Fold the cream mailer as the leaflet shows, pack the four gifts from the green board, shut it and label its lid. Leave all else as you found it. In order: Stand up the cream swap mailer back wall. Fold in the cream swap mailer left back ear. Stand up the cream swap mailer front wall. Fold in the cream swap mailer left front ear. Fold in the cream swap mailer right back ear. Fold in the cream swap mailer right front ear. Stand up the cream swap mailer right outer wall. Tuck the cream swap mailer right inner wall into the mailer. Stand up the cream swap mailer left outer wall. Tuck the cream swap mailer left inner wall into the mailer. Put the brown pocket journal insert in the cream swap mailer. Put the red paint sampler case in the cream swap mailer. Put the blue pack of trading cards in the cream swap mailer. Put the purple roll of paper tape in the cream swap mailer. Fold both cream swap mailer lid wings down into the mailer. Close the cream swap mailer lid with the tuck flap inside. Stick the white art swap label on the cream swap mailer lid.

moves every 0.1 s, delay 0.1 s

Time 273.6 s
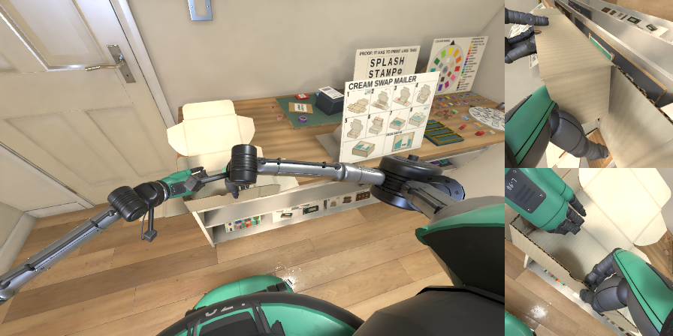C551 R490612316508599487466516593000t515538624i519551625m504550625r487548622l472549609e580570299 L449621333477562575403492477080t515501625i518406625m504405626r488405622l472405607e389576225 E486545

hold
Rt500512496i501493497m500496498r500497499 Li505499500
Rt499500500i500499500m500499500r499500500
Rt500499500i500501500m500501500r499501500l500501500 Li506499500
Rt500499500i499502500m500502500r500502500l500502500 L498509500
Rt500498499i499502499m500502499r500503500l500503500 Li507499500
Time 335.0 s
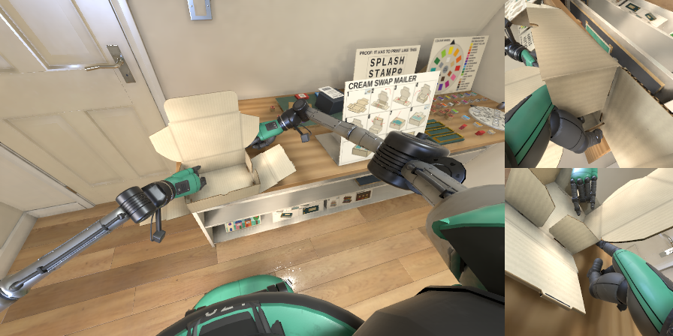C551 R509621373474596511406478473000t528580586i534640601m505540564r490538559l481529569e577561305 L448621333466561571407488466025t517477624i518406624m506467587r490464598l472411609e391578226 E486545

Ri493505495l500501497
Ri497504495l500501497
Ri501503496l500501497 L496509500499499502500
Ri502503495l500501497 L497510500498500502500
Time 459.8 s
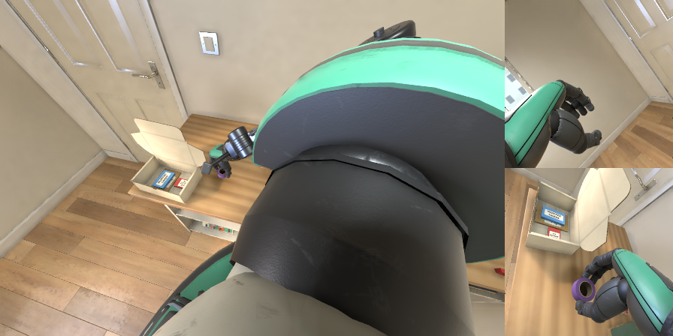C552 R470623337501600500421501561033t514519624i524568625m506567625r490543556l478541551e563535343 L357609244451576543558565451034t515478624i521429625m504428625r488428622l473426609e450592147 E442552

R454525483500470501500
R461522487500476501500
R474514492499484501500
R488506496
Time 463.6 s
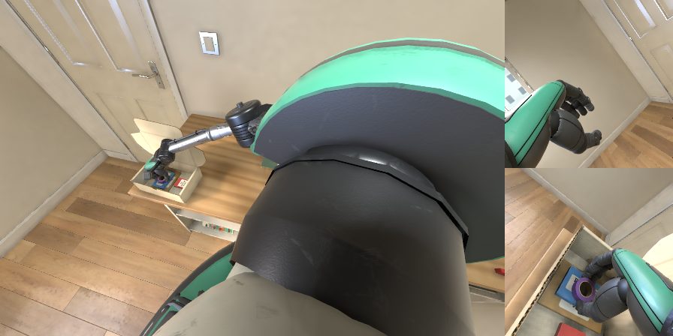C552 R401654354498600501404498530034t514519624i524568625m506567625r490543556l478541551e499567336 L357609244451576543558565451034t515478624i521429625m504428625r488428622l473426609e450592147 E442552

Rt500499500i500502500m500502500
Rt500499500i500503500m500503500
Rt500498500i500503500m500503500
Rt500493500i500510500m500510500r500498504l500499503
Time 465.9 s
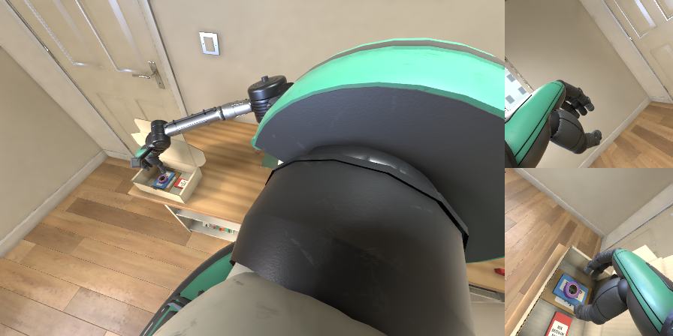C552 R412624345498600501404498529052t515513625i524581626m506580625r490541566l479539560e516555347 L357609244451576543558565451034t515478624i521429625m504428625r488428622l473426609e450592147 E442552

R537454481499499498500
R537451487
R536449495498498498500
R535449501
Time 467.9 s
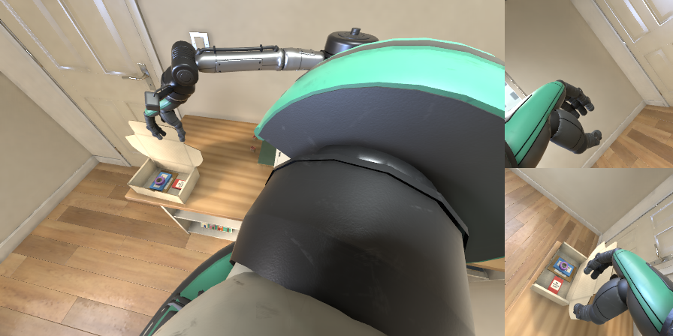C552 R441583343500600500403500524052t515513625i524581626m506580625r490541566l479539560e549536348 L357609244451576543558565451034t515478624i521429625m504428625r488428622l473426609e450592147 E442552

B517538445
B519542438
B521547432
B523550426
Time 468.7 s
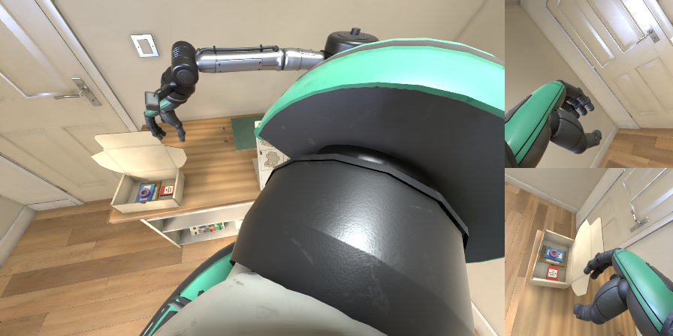C552 R441583343500600500403500524052t515513625i524581626m506580625r490541566l479539560e548536352 L357609244451576543558565451034t515478624i521429625m504428625r488428622l473426609e455592148 E442552

B529561410
B529561410
B529561411
B529560412
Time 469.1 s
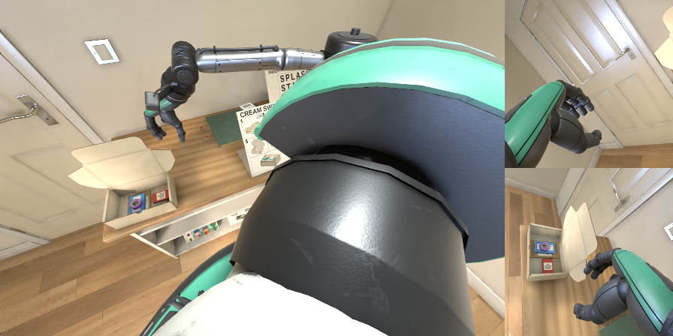C552 R441583343500600500403500524052t515513625i524581626m506580625r490541566l479539560e549536349 L357609244451576543558565451034t515478624i521429625m504428625r488428622l473426609e450592148 E442552

B528559413
B527557415
B525555419
B524552424
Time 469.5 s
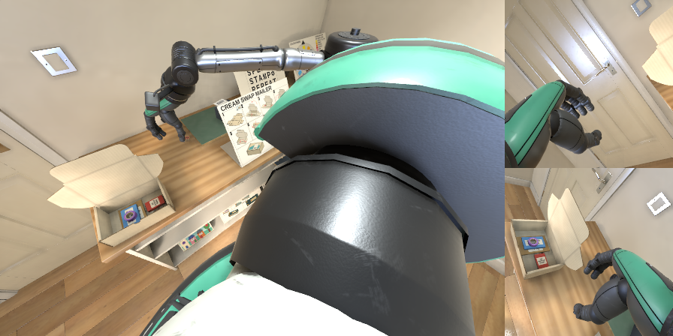C552 R441583343500600500403500524052t515513625i524581626m506580625r490541566l479539560e549536352 L357609244451576543558565451034t515478624i521429625m504428625r488428622l473426609e455592148 E442552

B522549429
B521545434
B518541440
B516536447
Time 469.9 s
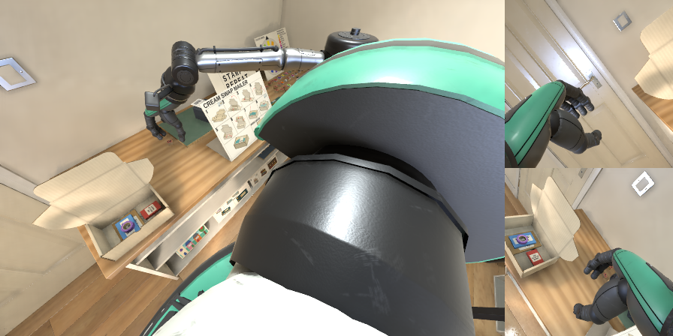C552 R441583343500600500403500524052t515513625i524581626m506580625r490541566l479539560e550536349 L358610244451576543558565451034t515478624i521429625m504428625r488428622l473426609e451592148 E442552

B513531455
B511526463
B508521471
B506515479
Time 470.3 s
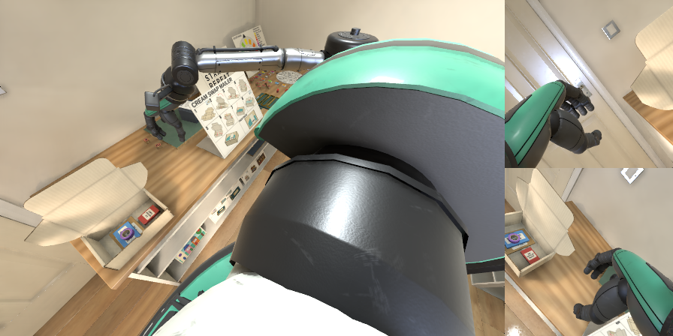C552 R441583343500600500403500524052t515513625i524581626m506580625r490541566l479539560e550536349 L358610244451576543558565451034t515478624i521429625m504428625r488428622l473426609e452592148 E442552

B503508487
hold
hold
hold
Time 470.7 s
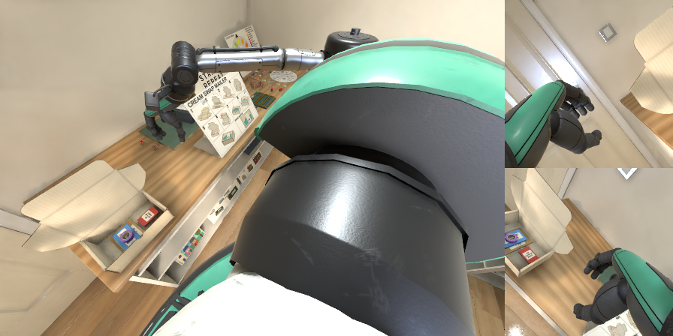C552 R441583343500600500403500524052t515513625i524581626m506580625r490541566l479539560e550536348 L357609244451576543558565451034t515478624i521429625m504428625r488428622l473426609e450592147 E442552

hold
hold
hold
E513499
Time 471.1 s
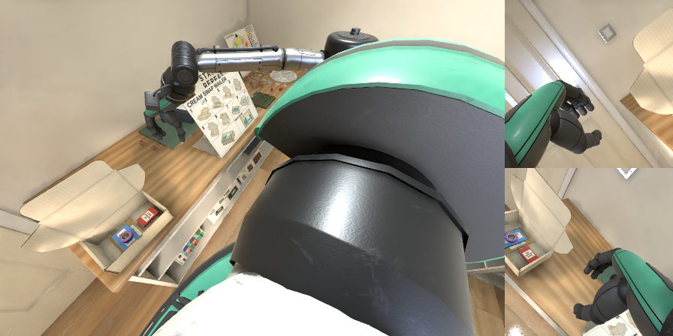C552 R441583343500600500403500524052t515513625i524581626m506580625r490541566l479539560e550536348 L358610244451576543558565451034t515478624i521429625m504428625r488428622l473426609e450592147 E442552

E539495
E574491
E607486
E631483
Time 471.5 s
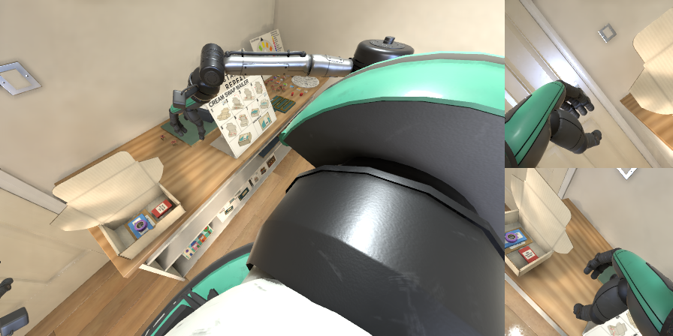C550 R477584355500600500414500551052t515513625i524581626m506580625r490541566l479539560e582537328 L368610285465576555541565436034t515478624i521429625m504428625r488428622l473426609e428593165 E459550

E641482
E635482
E614485
E581489
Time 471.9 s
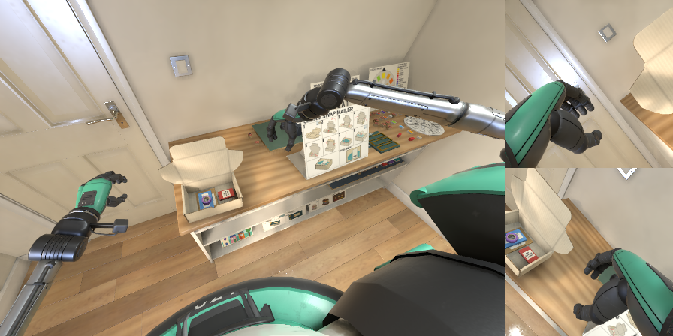C546 R544585349500600500453500588052t515513625i524581626m506580625r490541566l479539560e621538272 L415612344498576565502565424034t515478624i521429625m504428625r488428622l473426609e405594210 E490546

hold
hold
hold
hold
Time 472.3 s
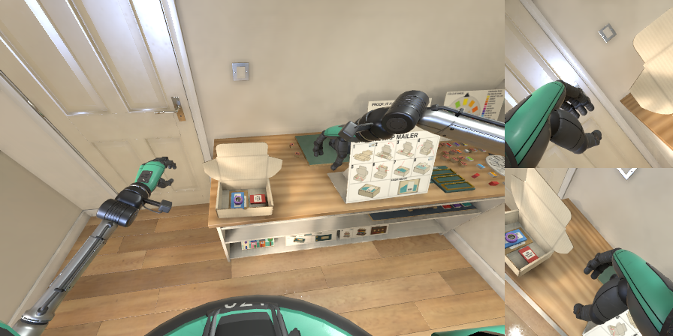C546 R557585343500600500463500593052t515513625i524581626m506580625r490541566l479539560e625538259 L428612353506576565494565424034t515478624i521429625m504428625r488428622l473426609e404595221 E496545

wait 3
R500501500 L500501500
R500506500e500510500 L500506500e502507500
R500514500e500519501 L500514500e502516500
R500522500e500528501 L500522500e502524500
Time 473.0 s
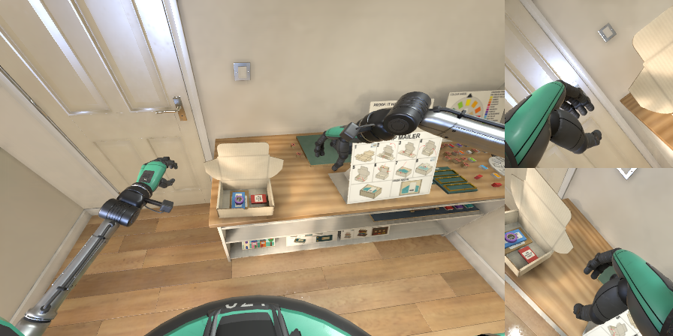C546 R557586343500600499463500593052t515513625i524581626m506580625r490541566l479539560e625538258 L428613352506576565494565424034t515478624i521429625m504428625r488428622l473426609e405594220 E496545

R500525501e500530501 L500526500e503527500
R500529500e500530501 L500528500e504527499
R500528500e500528501 L500527500e503526500
R500524500e500526501 L500524500e502525500
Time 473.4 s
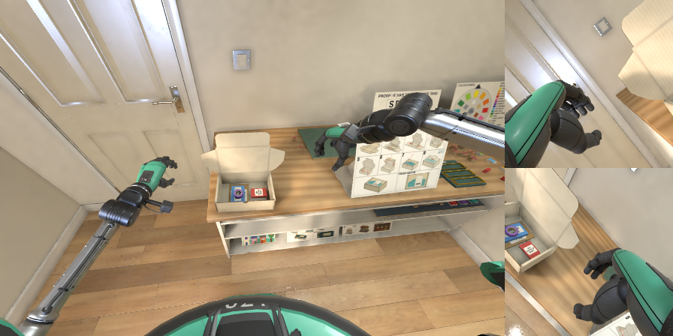C547 R557587341500600499463500593052t515513625i524581626m506580625r490541566l479539560e625540256 L428614350506576565494565424034t515478624i521429625m504428625r488428622l473426609e406594218 E496545

R500521500e500525501 L500521500e501524500
R500521500e501524501 L500521500e501523500
R500521500499500500500e501523501 L500521500e500523500
R500522500e501523502 L500522500499500500500e501523500
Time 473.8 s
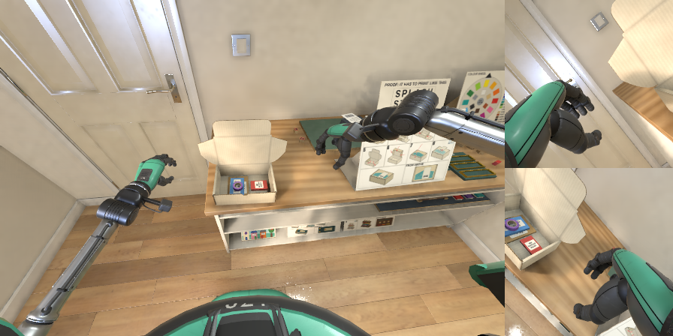C548 R558586339500600499463501593052t515513625i524581626m506580625r490541566l479539560e626541255 L428613348506576565494565424034t515478624i521429625m504428625r488428622l473426609e407595216 E496545

R500522500e501523501 L500522500e501523500
R500521500e501523501 L500521500500500500500e501523500
R500521499e501523501 L500521500e501523499
R500519499e501522500 L500519500e501523499
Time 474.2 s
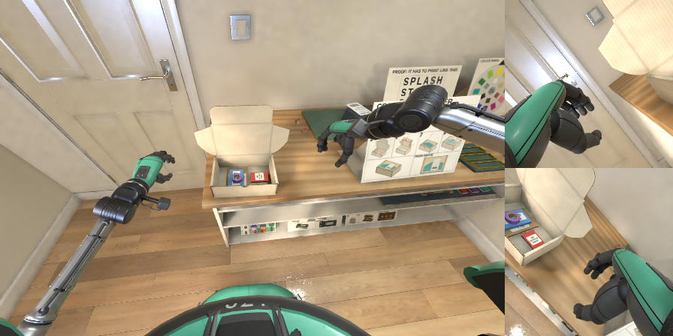C550 R558585335500600499463501593052t515513625i524581626m506580625r490541566l479539560e626539252 L428612345506576564494565424034t515478624i521429625m504428625r488428622l473426609e407593212 E496545

R500514500501500500500e501520500 L500513500e500522500
R500506500e501514500 Le500515500
L500501500501500500500
R500498500
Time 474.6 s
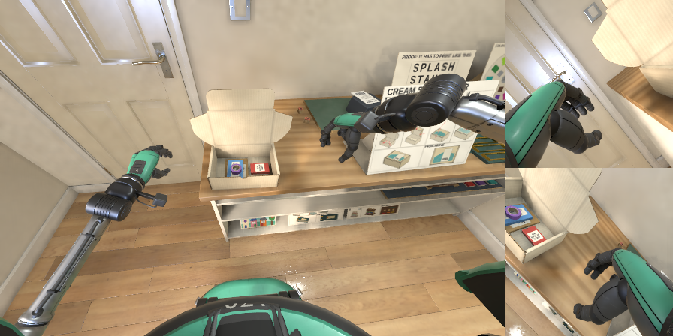C551 R558582333500600500463500593052t515513625i524581626m506580625r490541566l479539560e627539249 L429608343506576565494565424034t515478624i521429625m504428625r488428622l473426609e408594210 E496545

hold
hold
hold
R497500505505493497500t500503500i500497500m501497500 L501486500495501501500
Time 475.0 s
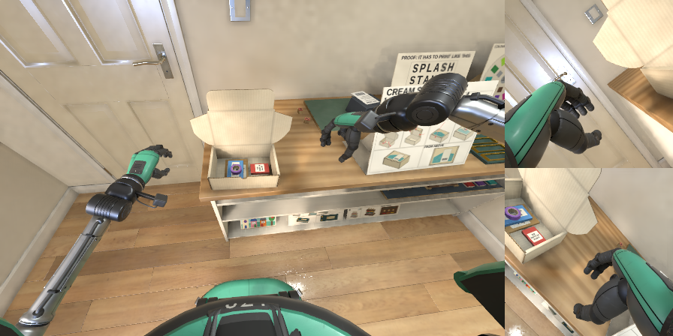C551 R558582333500600500463500593052t515513625i524581626m506580625r490541566l479539560e627539250 L429608343506576565494565424034t515478624i521429625m504428625r488428622l473426609e408594210 E496545

R495499509510486494500t500509500i500491500m501491500 L501470499490503501500
R493499513515480492500t500503500i500499500m500499500 L502454499486504502500
R492499516517477491500t500510499i499496499m500496499r500500499l500500499 L503448498483505502500
R492499517519475490500t500502500i500496500m500497500r499500500l500499500 L504443498482505503500
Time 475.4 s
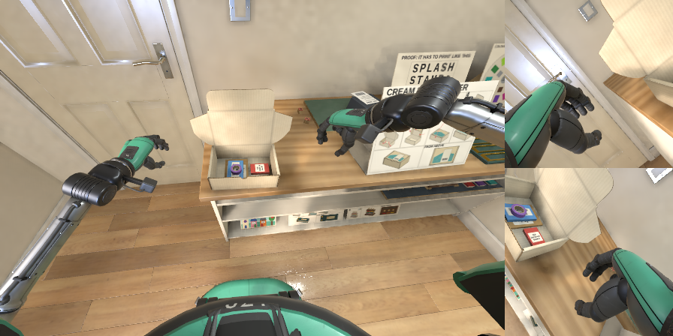C551 R555581340509597522437488577039t515521624i524575625m506575625r490541566l479539559e626541250 L430590341507588548487548413034t515478624i521429625m504428625r488428622l473426609e394585220 E496545

R493499517519474489500t500504500 L505443499482505503500
R493500517519474490500t500502500i500496500m500496500r500500501 L512446502483503502500
R493500516518473491500t500505499r501500500 L519449506485501501500
R496500514514472494500t501513497i499494498m500494498r500500497l500501498 L529454510488498501500
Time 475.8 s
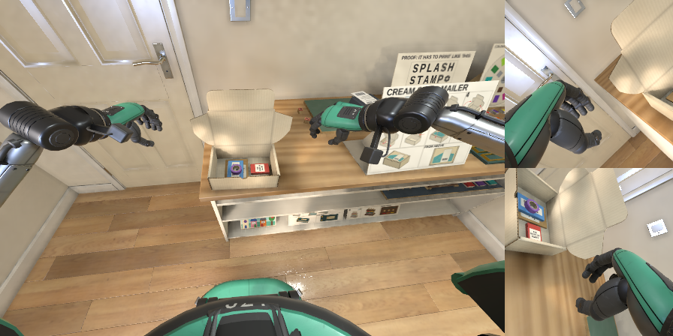C551 R552580347508587549412483544030t515525624i524570625m507570625r490540566l479539560e626542251 L436569342506596527483527405034t515478624i521429625m504428625r488428622l473426609e387572241 E496545

R498500512511470497500t500501500i500499500m500499500r500499500l500501500 L535458514490496502500
R500499512510468498500t500505499i500496499m500497499r500500499l500501499 L539459516491495502500
R500499511509467499500t499493502i500502501m500502501r500500502l500500501 L540460517491495501500
R499499511508467499500i500501501 L542465518492494501500
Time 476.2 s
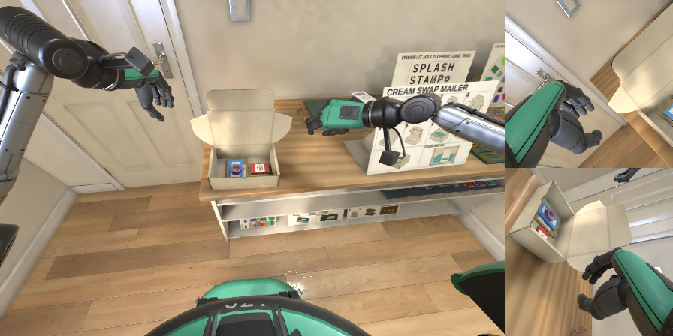C551 R551580352490581558402483507023t516529623i523567624m507568624r490540565l478540559e625546254 L449555347503599515489516402034t515478624i521429625m504428625r488428622l473426609e398565269 E496545

R499499511508467500500 L543472521492494501500
R499499511508467499500t500498500 L545483525494494501500
R499499511508467499500 L547492529495493501500
R498499511508467498500e474515537 L548497530496493500500
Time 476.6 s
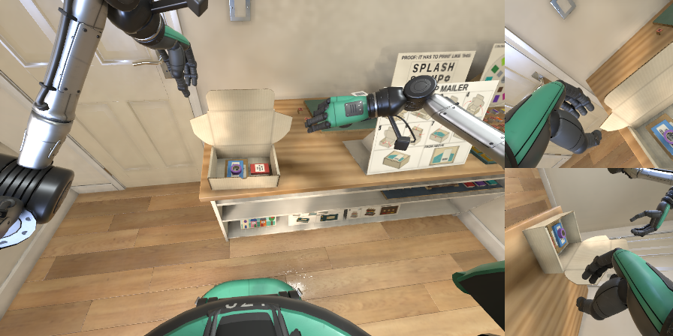C551 R550579356464574556409486461030t515524624i523569626m507569625r490540566l478539559e617556264 L467548356500600505498505400034t515478624i521429625m504428625r488428622l473426609e416555287 E496545

R498500512508467498500e471507540 L546498529496494500500
R499500513508468498500 L539499525497495500500e535478516
R498500513508468498500 L529499519498496500500e522477510
R495501513508468498500 L515499511500497499500e509485505
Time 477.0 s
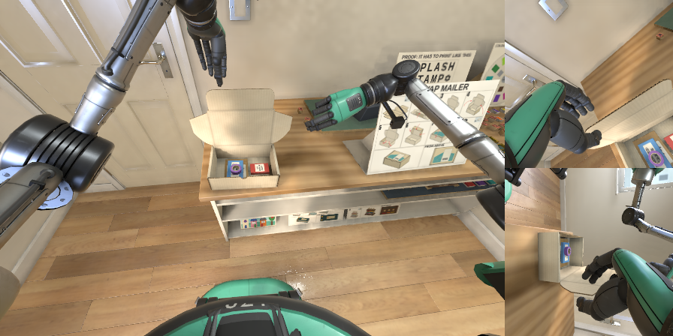C551 R549579360442569543436493423030t515524624i523569626m507569625r490540566l478539559e604557280 L483547365499600499505499400034t515478624i521429625m504428625r488428622l473426609e431545294 E496545

R490502514507470497500
R481506512505480497500
R475509510502491498500 L499500500
R483508505501498498500
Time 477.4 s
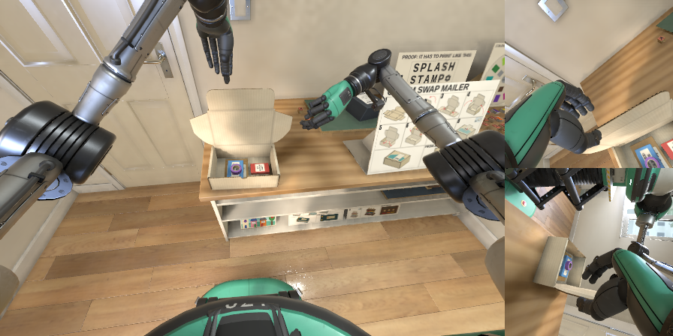C551 R542581364432567529462500408030t515524624i523569626m507569625r490540566l478539559e589553293 L485547367500600500506499400034t515478624i521429625m504428625r488428622l473426609e432544295 E496545

R494503502
hold
hold
hold
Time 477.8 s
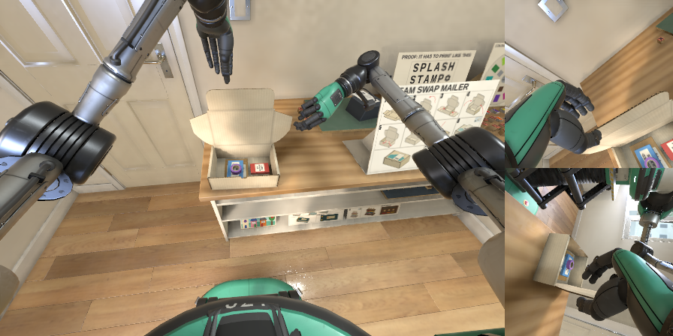C551 R540582365432568529462501408030t515524624i523569626m507569625r490540566l478539559e588553294 L485546367500600500506500400034t515478624i521429625m504428625r488428622l473426609e432544295 E496545

hold
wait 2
L500500499
R500500500
hold
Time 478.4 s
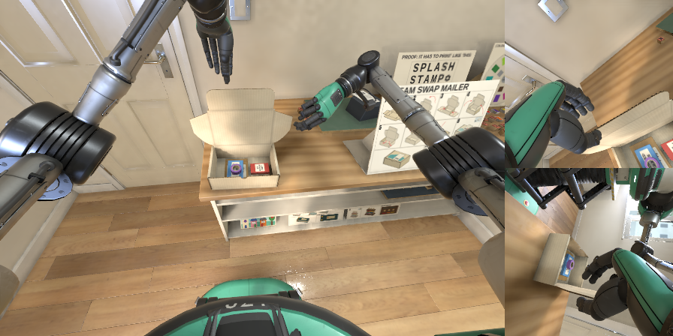C551 R540582365433568529461501408030t515524624i523569626m507569625r490540566l478539559e588553294 L485547367500600500506500400034t515478624i521429625m504428625r488428622l473426609e432544295 E496545

hold
R494505501 L500508500e494501498
R488510502499499500500 L500517499e490502497
R483515503 L500524499e489507496
R482515504 L500524499
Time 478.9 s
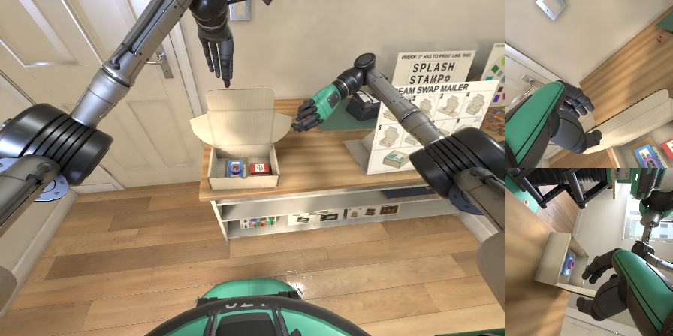C551 R536585366432568528462500407030t515524624i523569626m507569625r490540566l478539559e584554296 L485553367500600500506500400034t515478624i521429625m504428625r488428622l473426609e429546294 E496545

R484515503 L500523499
R486512503500499500500 L501520499
R492507501 L501512499
hold
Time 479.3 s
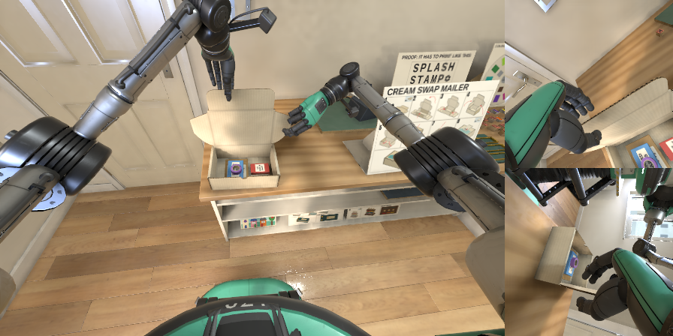C551 R531590367432568527463500407030t515524624i523569626m507569625r490540566l478539559e579555297 L485560366500600500506500400034t515478624i521429625m504428625r488428622l473426609e427550292 E496545

L499500500
hold
hold
Rt500505500i500494500m500496500 L500499500t500496500i500504500m500504500r500505500l500505500
hold
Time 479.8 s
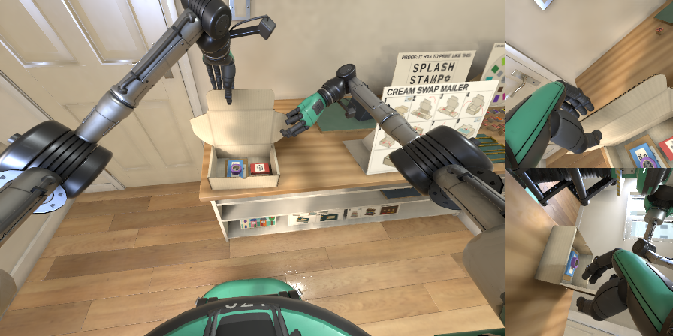C551 R531590367432568527463500407028t515525624i523568626m507569625r490540566l478539559e580555297 L485561366500600500506500400033t515477624i521429625m504429625r488429622l473427609e427550292 E496545

Ri500494499m500496500 Li500505500r500505500l500505500
Rt500504500i500494499m500495500 Lt500496500i500505500m500504500r500505500l500505500
Rt500504500i500494500 Li500505500m500504500r500505500l500505500
Ri500496500m500495500 Lt500497500i500505500r500505500l500505500
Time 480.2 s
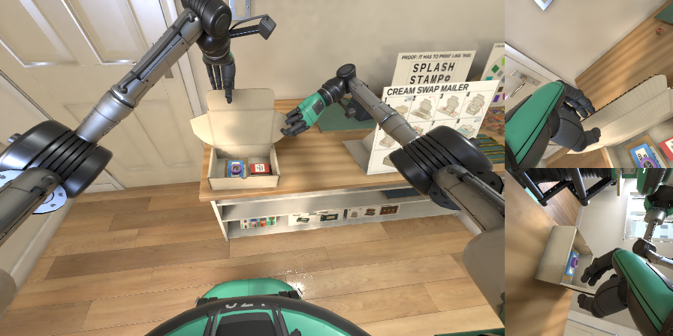C551 R531590367432568527463500407014t515531624i524559625m507562625r490540566l478539559e580555297 L485560366500600500506500400021t515472624i521437625m504435625r488437622l473435609e427550292 E496545

Rt500504500i500496500m500495500 Lt500496500i500505500m500504500r500505500l500505500
Rt500504500i500495500m500495500 Li500505500m500504500r500505500l500505500
Rt500499500m500495500 Lt500496500i500505500m500504500r500505500l500505500
Ri500495500m500495500 Lt500496500i500505500m500504500r500505500l500505500
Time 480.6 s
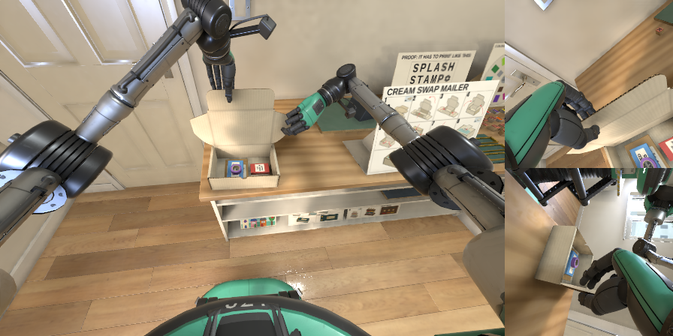C551 R531590367432568527463500407008t515532625i524554626m507556625r490540566l478539559e580555297 L485560366500600500506500400012t515468624i521442625m504439625r488443622l473441609e427550292 E496545

R499500500i500496500m500495500 Lt500496500i500505500m500504500r500505500l500505500
Rm500495500 Lt500496500i500505500m500504500r500505500l500505500
Rt500507499i499498499m500499499r500500499 Lt500496500i500505500m500504500r500504500l500504500
Rt501515496i499495497m499496497r500500497l501500498 Lt500496500m500504500
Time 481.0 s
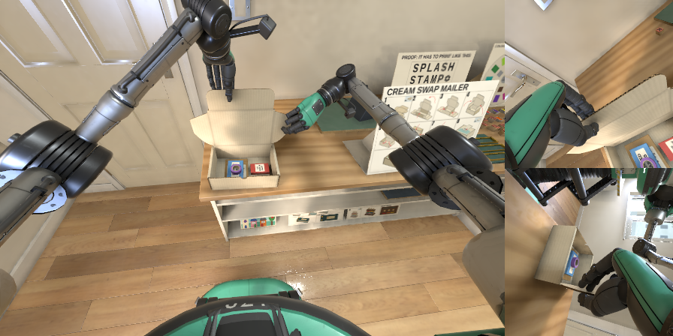C551 R530590367432568527463500407005t515531624i523551625m507552625r490540566l478539559e579555297 L485560366500600500506500400003t515464624i521447626m504444625r487447622l472446609e427550293 E496545

Rt501514496 Lm500504500r500501500
Rm499495497r500500497l501501497 Lt500501500m500504500
Rt502514496i499497499m500494497r500500497 Lt500495499i500505499m501500500r500502499l500504500
Rt502516495m500493496l501500498 Lt501487496i499509497m500501499r500503499
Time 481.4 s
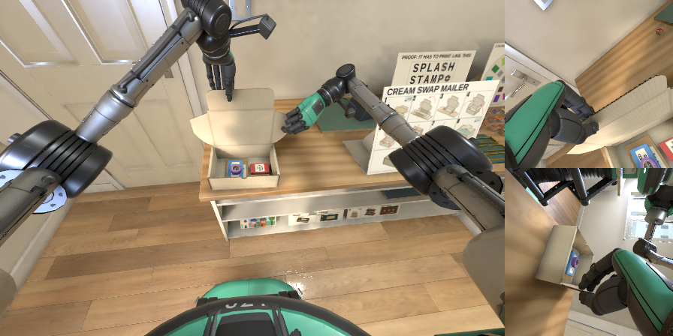C551 R530590367432568527463501407001t515534624i523547623m506553624r490541563l479540556e580555297 L485560366500600500506500400000t515463625i521449626m504447625r487448622l472448609e427550292 E496545

Rt502518494i498496499m499492496r500500497l500500498 Lt502478492i499512495m500502498r501503498
Rt503520493i498495498m499491496r500500497l500500498 Lt502478491i499512495m500504498r501503499
Rl500500498 Lt503477491i499513494m500504498r501503499
Ri499493497r500500497l500501498 Li498514494l501502499
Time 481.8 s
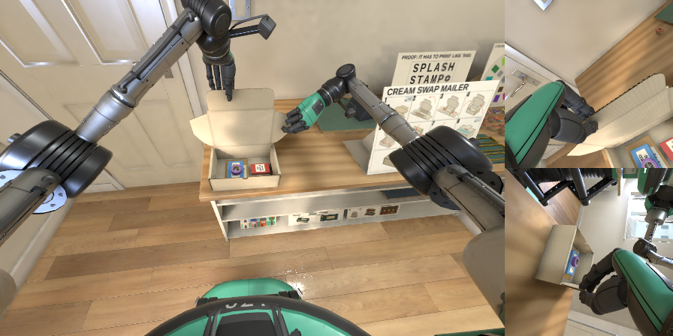C551 R531590367432568527463501407000t515535624i522548624m507552625r490542561l479540554e580555297 L485560366500600500506500400000t515461624i522449626m504448624r488449622l472450609e427550292 E496545

Rm499491495l500501498
Rt502520492r500501497l500501498
hold
L500500499501500500500
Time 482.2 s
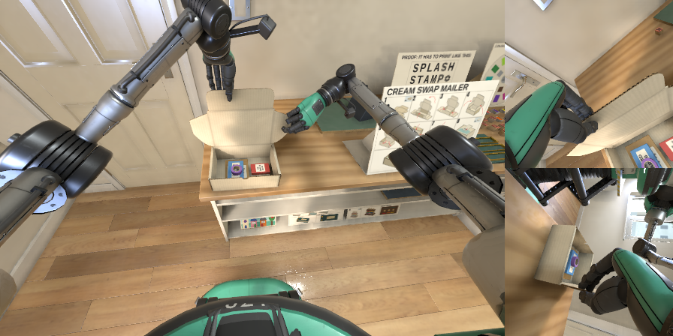C551 R530590367432568527463500407000t515536624i523548624m507552625r490542558l478541552e579555297 L485560366500600500506500400000t515461624i519449626m504448624r488449622l472450609e427550293 E496545

Rt502519493r500501498l500501499 L500500497507500501500
L500501494514500501500
L500501492518500501500
L500502492520499501500
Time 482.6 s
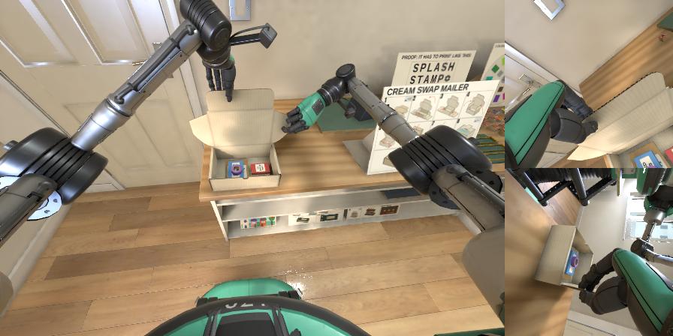C551 R530590367432568527463500407000t515536624i523548624m507552625r490543556l478542551e579555297 L485560365499599515505515401000t515461624i519449626m504448624r488449622l472449609e422554290 E496545

L500503492521499501500
L501503492521500501500
L501504492520500501500
L500505492521499501500e484512487
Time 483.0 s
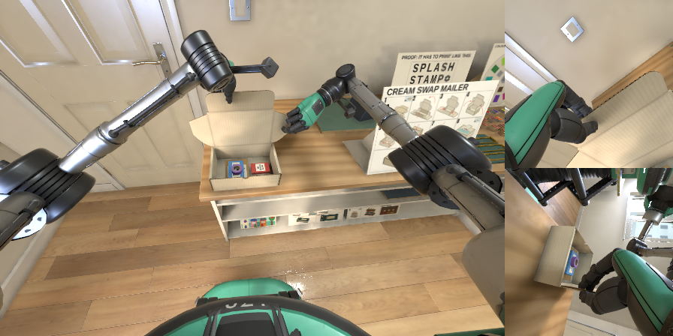C551 R530590367432568527463500407000t515536624i523548624m507552624r490543556l478542551e579555297 L485561363498590543505543410000t515462624i519449626m504448624r488449622l471448610e415560285 E496545

L500506491521499501500
L500508490521500501500t503478491m501503499l503504498
L500509491521500501500
L500511491521499501500
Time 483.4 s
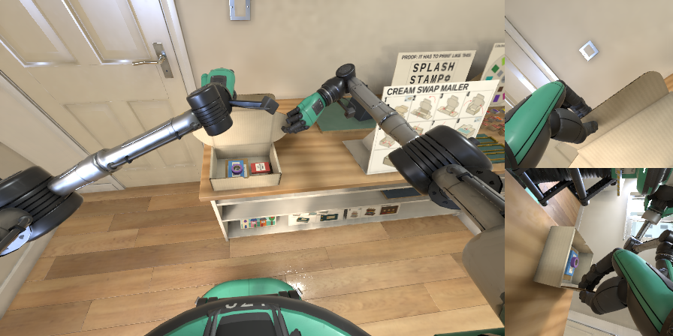C551 R530590367432568527463500407000t515536624i523548624m507552624r490543556l478542551e579555297 L485561359496572569503569428000t515462624i519449626m504448624r488449622l472447610e410564279 E496545

L501512491521499501500
L500514492521499501500e494513487
L500516492521500501500l501503499
Rt503519493i497492496m498492496 L500518492521500500500
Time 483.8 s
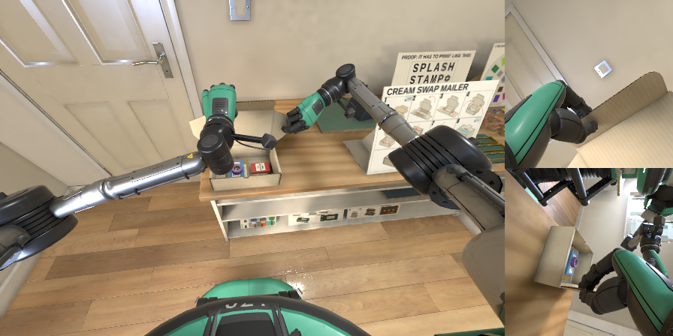C551 R530590367432568527463500407000t515536624i523548624m507552624r490543556l478542551e579555298 L485564356495549587502587451000t515461624i519448626m505448625r488448622l472447609e407570274 E496545

L500522492519500500500
L500523493517500500500
L500518496510500500500
L500510499504500500500
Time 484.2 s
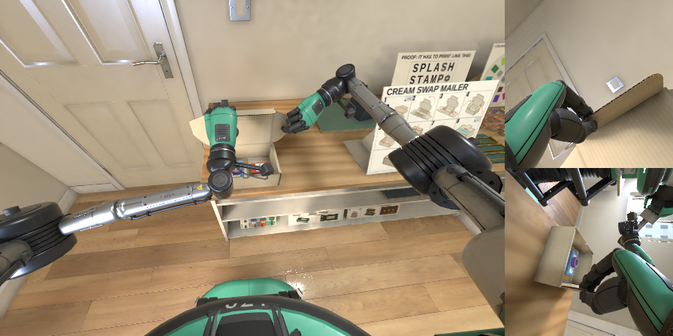C551 R530590367432568527463500407000t514536624i522548624m505552625r490543556l478542551e579555297 L485569354494531595502595469000t515461624i519448626m505448625r488448622l473449609e408575270 E496545

hold
hold
L500505499t502485494i501513495r500502499l499500500
L500507497t501495499i501504499m500501500r500501500l499500500
